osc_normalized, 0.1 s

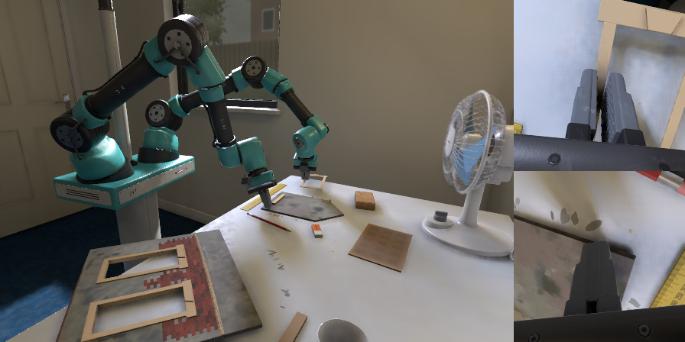R 609 -38 25, 40 -15 -90, -91 -18 -37, 0. L 679 288 37, -1 41 -91, 100 2 0, 9. Camera 864 -856 396, -32 90 -29, 94 34 1

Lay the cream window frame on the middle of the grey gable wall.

[0.000, 0.000, 0.000, 0.000, 0.000, 0.000, 1.00, 0.029, -0.092, 0.050, -0.001, 0.000, -0.185, 0.99]
